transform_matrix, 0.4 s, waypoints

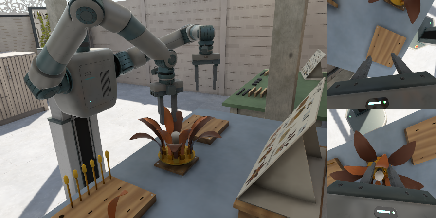R 499 29 176, -2 1 -100, 50 87 0, 45. L 536 328 246, 0 0 -100, -87 -50 0, 73. Base. Camera 1031 -770 578, -53 77 -34, 83 55 -5
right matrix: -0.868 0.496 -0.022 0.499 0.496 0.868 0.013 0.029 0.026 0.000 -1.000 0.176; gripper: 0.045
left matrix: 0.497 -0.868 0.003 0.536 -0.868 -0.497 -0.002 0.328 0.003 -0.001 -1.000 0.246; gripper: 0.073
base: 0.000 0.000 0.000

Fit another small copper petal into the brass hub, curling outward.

right matrix: -0.873 0.487 -0.024 0.499 0.487 0.873 0.010 0.029 0.026 -0.003 -1.000 0.166; gripper: 0.035
left matrix: 0.497 -0.868 0.003 0.536 -0.868 -0.497 -0.001 0.327 0.002 -0.002 -1.000 0.246
